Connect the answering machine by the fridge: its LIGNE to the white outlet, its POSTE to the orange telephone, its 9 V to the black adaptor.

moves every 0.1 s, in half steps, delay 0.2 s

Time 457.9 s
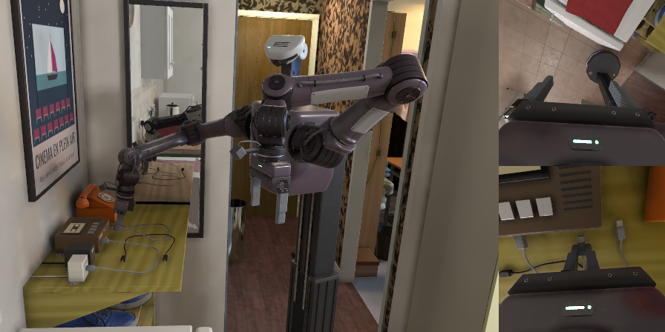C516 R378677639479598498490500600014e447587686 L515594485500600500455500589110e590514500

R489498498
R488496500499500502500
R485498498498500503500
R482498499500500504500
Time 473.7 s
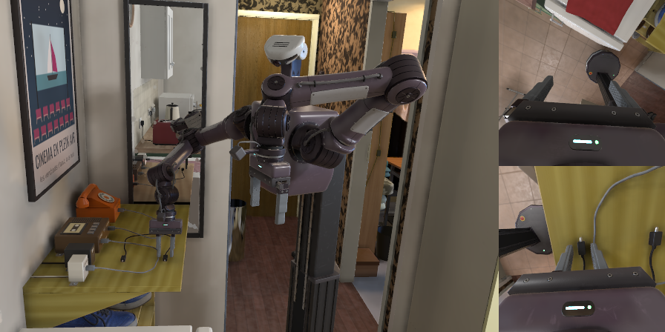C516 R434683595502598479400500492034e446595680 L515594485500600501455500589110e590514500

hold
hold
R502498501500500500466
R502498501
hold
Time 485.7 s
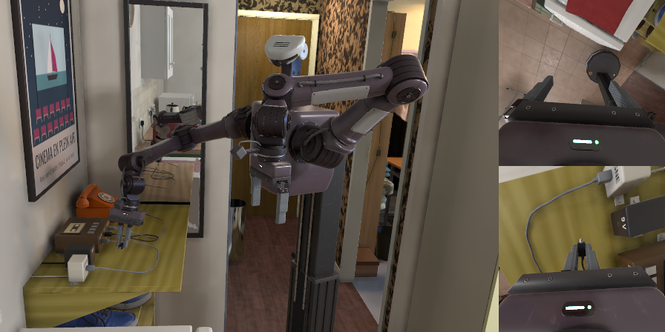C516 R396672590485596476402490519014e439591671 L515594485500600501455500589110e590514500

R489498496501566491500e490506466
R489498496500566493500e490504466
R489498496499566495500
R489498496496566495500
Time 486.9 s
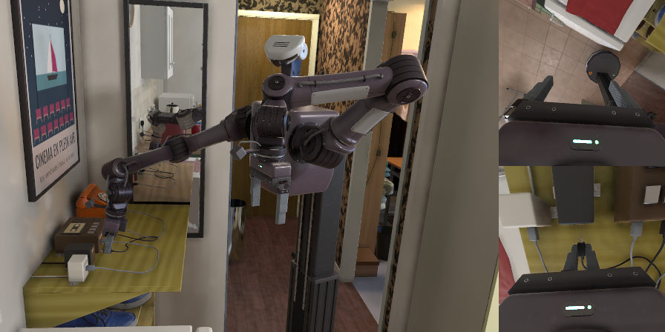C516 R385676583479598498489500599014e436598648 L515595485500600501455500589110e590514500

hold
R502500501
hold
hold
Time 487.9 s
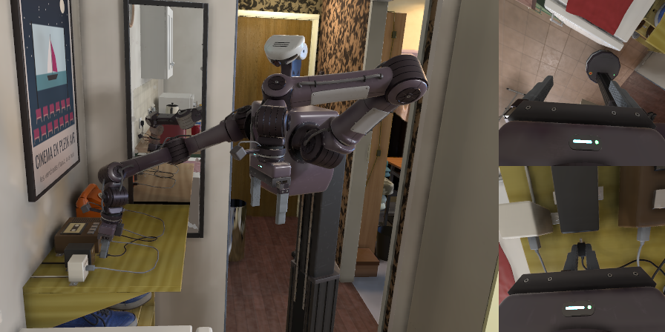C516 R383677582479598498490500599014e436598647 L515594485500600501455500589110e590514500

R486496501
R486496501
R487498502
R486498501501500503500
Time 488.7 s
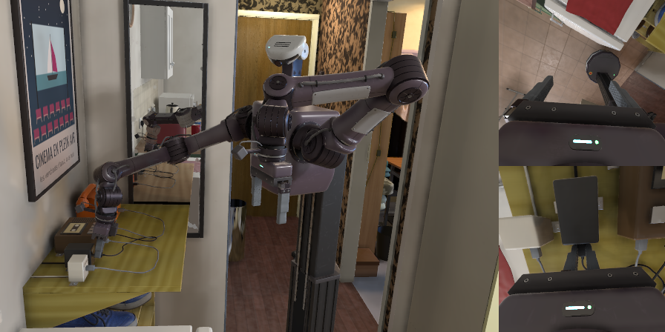C516 R379677582479598498489499599014e435596643 L516594485500600501455499589110e590514500

R473496498498500508500
R472496497
hold
hold
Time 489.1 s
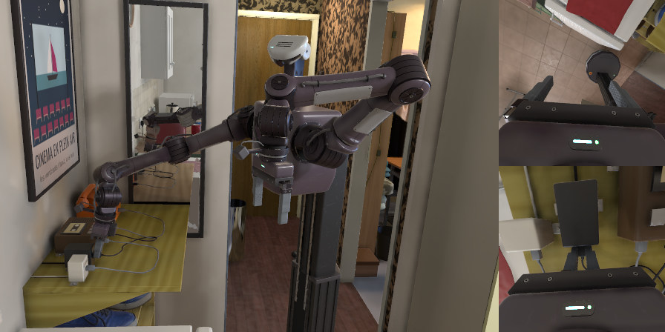C516 R378677582479598499490499599014e435596641 L516594485500600501455499589110e589514500

hold
R487496499498500503520
R497498501497500501500
R502498501
hold
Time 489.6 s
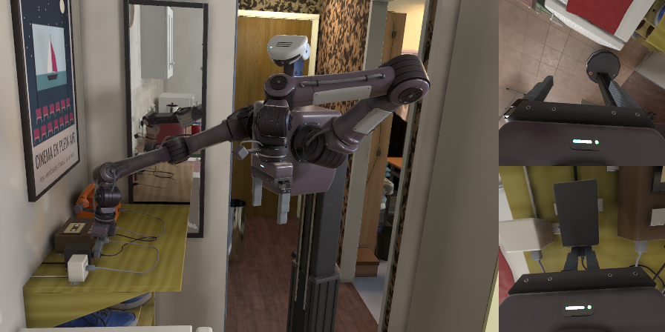C516 R378677582480598499490499600014e435596641 L515594485500600501455500589110e589514500

R500498500499500502500
hold
hold
hold
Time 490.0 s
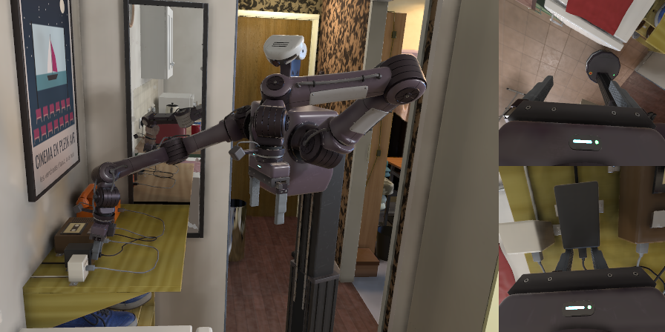C516 R378677581480598498490500600034e435596642 L515595485500600501455500589110e590515500

hold
hold
hold
hold
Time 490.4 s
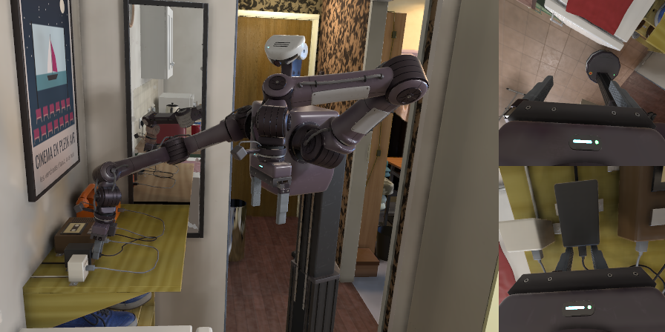C516 R378677581479598498490500600034e435596643 L515594485500600501455500589110e590515500

hold
R505492503
R507484504
R511474504498500503500
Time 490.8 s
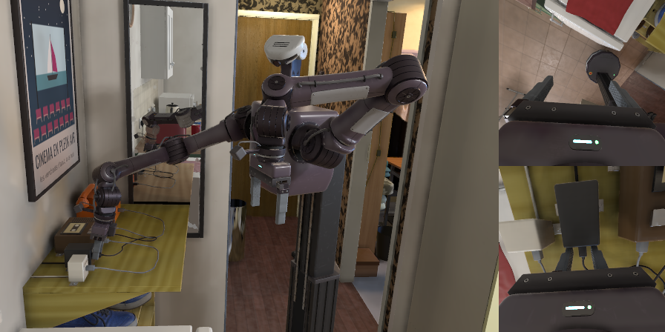C516 R378677581479598498490500600034e435596643 L515594485500600501455500589110e590514500

R521464503497500505500
R535452504495500509500e500492539
R545442506493500512500
R551438508492500516500
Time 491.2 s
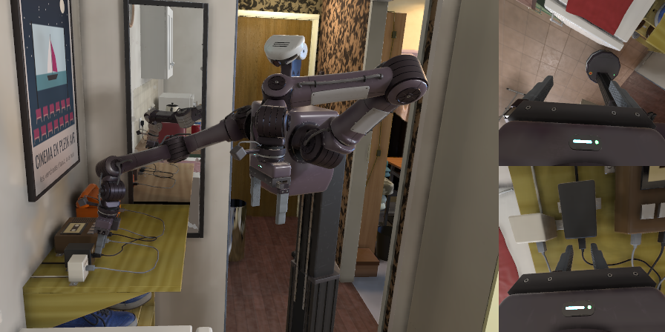C516 R383669582475597496490502599034e435595650 L515594485500600501455500589110e590514500

R554440507490500517500e503478553
R551448505491500515500e501474545
R542458504493500512500e500478531
R528472503495500509500e499480518
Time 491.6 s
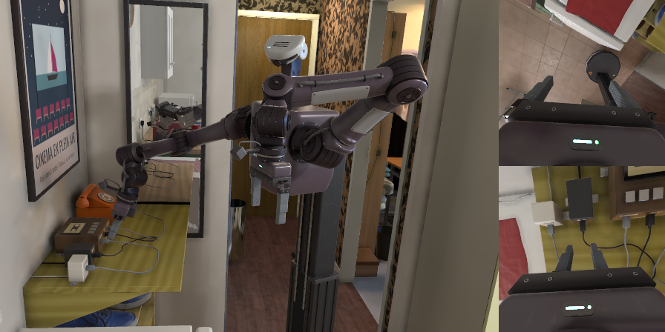C516 R393658583464593490490507599034e436593660 L515594485500600501455500589110e590514500

R515484502497500505500e498484511
R508492502
hold
hold
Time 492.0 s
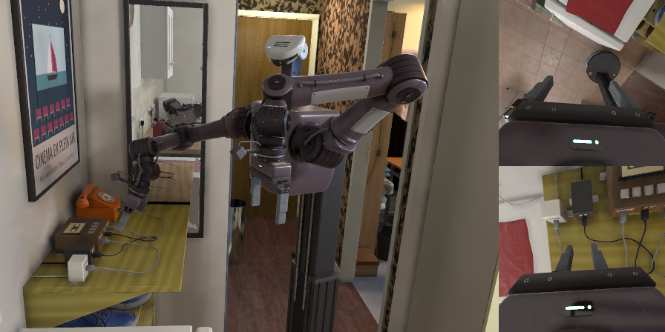C516 R398652583459590487489510599034e436589666 L515594485500600501455500589110e589514500

R502498501
hold
hold
hold
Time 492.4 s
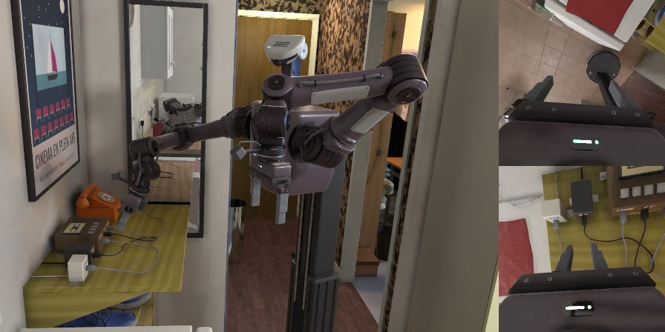C516 R398652583459590487489510599034e436588666 L515594485500600501455500589110e590514500

hold
hold
hold
hold
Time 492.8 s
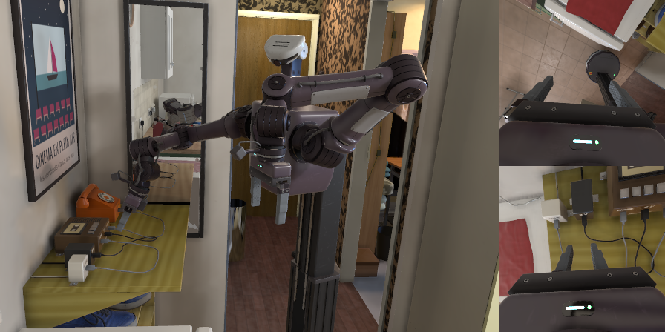C516 R398652583459590487489510599034e436588666 L515594485500600501455500589110e590514500

done
